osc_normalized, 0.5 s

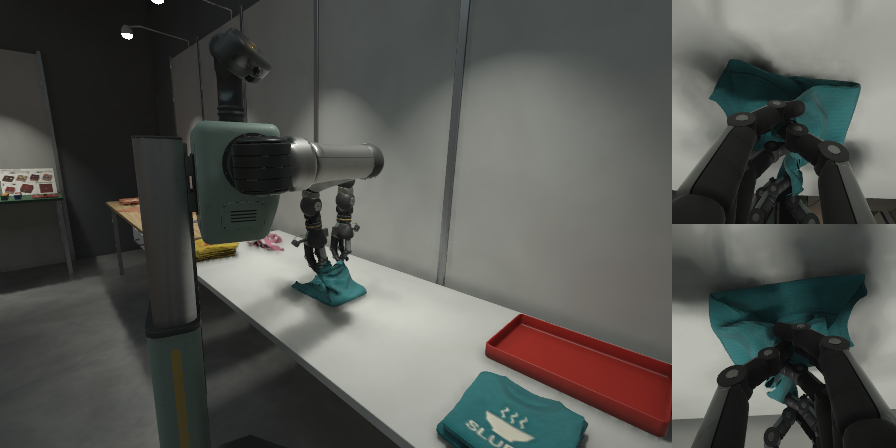R 368 183 120, 15 4 -99, -27 96 0, 0, tips 0 -2 144, 23 -2 144, 0 16 148, -23 -2 145. L 481 225 119, -7 -3 -100, 28 -96 1, 0, tips 0 -1 143, 23 10 141, 0 -15 148, -23 8 141. Base. Camera -76 -869 533, 43 88 -22, 90 -44 1

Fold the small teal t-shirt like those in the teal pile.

[0.090, -0.295, 0.276, 0.000, 0.000, 0.000, 1.00, 0.000, 0.000, 0.000, 0.000, 0.000, 0.000, 0.000, 0.000, 0.000, 0.000, 0.000, 0.000, 0.094, -0.300, 0.278, 0.000, 0.000, 0.000, 1.00, 0.000, 0.000, 0.000, 0.000, 0.000, 0.000, 0.000, 0.000, 0.000, 0.000, 0.000, 0.000, 0.000, 0.000, 0.000]
